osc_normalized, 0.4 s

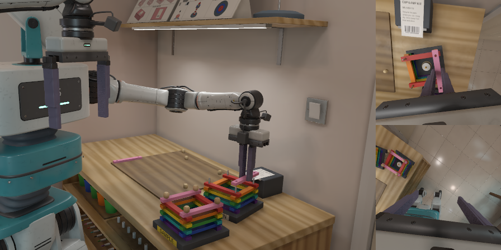R 356 -110 405, 0 0 -100, 0 -100 0, 128. L 544 439 134, 0 0 -100, 98 -22 0, 17. Base. Camera 925 -667 572, -47 85 -23, 87 49 3

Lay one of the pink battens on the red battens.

[0.000, 0.000, 0.000, 0.000, 0.000, 0.000, -1.00, -0.004, 0.005, -0.026, -0.007, 0.001, -0.001, 1.00, 0.000, 0.000, 0.000]
